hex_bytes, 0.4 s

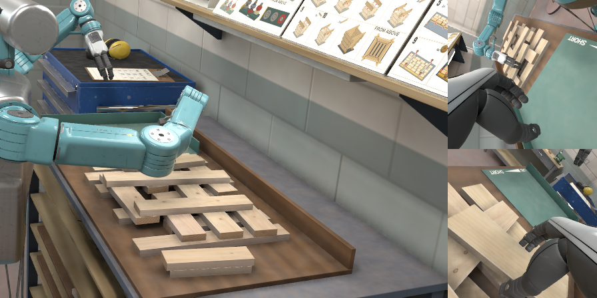R -108 633 1817, 0 100 0, -53 1 85, 69, tips 15 5 125, 21 88 125, 4 88 126. L -335 482 2162, 31 94 14, -42 0 91, 40, tips 15 -19 124, 21 -74 125, 4 -75 125. Base. Camera 696, 3 31 95, 100 -10 0

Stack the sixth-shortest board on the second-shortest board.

7FF80181380080080062E7FF8387FF8007B58008007B2800800800800800800800944800800800800800800800800800800800800
